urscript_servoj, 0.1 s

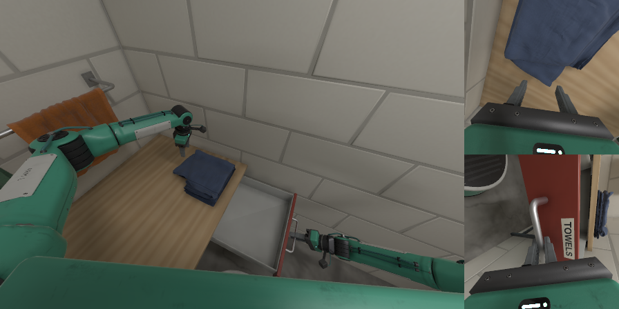R joints 28 59 -91 85 8 27 -63, 396 -279 709, 32 79 -53, 19 49 85, 12. L joints 77 37 -89 77 75 -86 -51, 690 289 980, 0 15 -99, -100 3 0, 60. Torso joints 763. Base. Camera 137 5 1554, 68 5 -73, 7 -100 0
servoj([0.4884, 1.0354, -1.5963, 1.4818, 0.1353, 0.4654, -1.1044]) # right
rq_move(228) # right
servoj([1.3500, 0.6527, -1.5606, 1.3387, 1.3098, -1.5016, -0.8896]) # left
rq_move(115) # left
set_torso([0.763])
set_base([0.000, 0.000, 0.0000])

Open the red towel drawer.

servoj([0.4837, 1.0534, -1.6010, 1.4888, 0.1400, 0.4759, -1.1103]) # right
rq_move(255) # right
servoj([1.3508, 0.6541, -1.5604, 1.3420, 1.3097, -1.5027, -0.8880]) # left
rq_move(114) # left
set_base([0.000, 0.000, 0.0005])
